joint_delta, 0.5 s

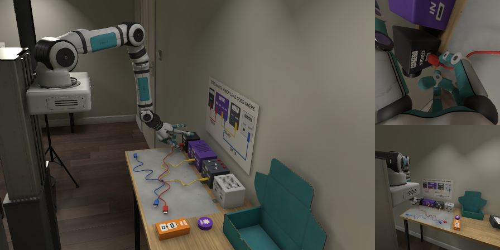R joints -34 74 99 38 -37 -150, 598 247 43, 68 0 -73, -59 59 -55, 95, tips 0 -124 124, 19 -8 147, -12 -17 93, -13 17 146, -112 -36 130. Torso joints 947. Base. Camera 178 -1149 745, 30 88 -37, 95 -30 5

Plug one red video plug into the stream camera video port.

R500500500499500501490t500499500i485506490m500500500r518477482l500500500
